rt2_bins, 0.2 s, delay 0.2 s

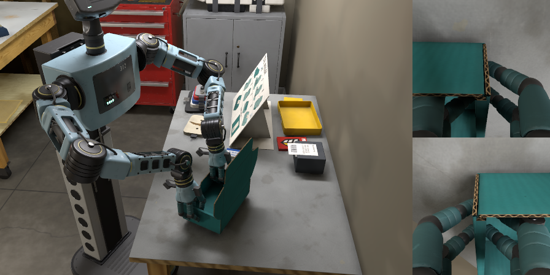R 483 -112 853, 25 -1 -97, 1 100 0, 3, tips 18 -11 130, 19 9 130, -19 9 131, -19 -11 131. L 482 108 842, 23 1 -97, 0 100 1, 3, tips 19 10 130, 19 -10 131, -19 -10 130, -19 9 131. Base. Camera 977 -902 1826, -40 71 -58, 87 49 -1

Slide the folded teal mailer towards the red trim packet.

0 128 128 128 128 128 128 255 128 128 128 128 128 128 128 128 128 128 128 128 128 128 128 128 128 128 255 128 128 128 128 128 128 128 128 128 128 128 128 128 128 128
